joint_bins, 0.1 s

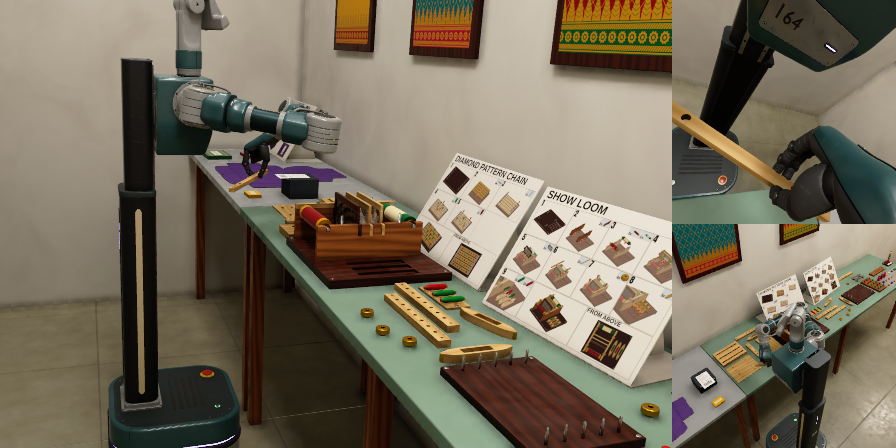R joints 81 33 -86 127 115 -74 -59, 261 24 952, 0 -1 -100, -86 52 0, 11, tips 15 33 124, 23 59 125, 7 58 125, -11 43 56, -22 42 51. Torso joints 670. Base. Camera -194 -2058 1348, 32 91 -25, 95 -32 5

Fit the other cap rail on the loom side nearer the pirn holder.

128 128 128 128 128 128 128 0 128 128 128 128 128 128 128 128 128 128 128 128 128 128 128 128 127 113 128
